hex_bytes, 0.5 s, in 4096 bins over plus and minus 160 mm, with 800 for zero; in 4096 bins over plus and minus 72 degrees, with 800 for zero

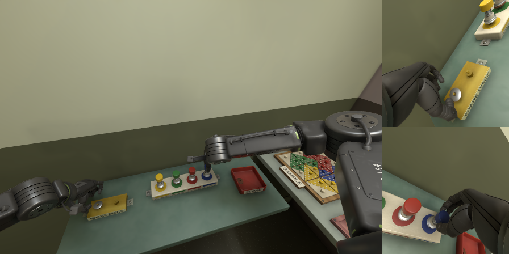R 67 475 411, -1 100 -2, 4 2 100, 20, tips 12 23 104, 20 56 105, 5 56 106, -8 36 47, -18 35 43. L -330 504 287, 0 100 0, -14 0 -99, 23, tips 13 -14 90, 14 -64 92, 5 -37 62, -8 -34 55, -18 -33 50. Base. Camera 1321, 0 56 83, 100 0 0

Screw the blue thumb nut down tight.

7FC8007F37FD7F7C79EE47FD7B181980782880580983B8128008008008008008007F6801804800800800B45800800800800800800800800800800800800800800800800800800
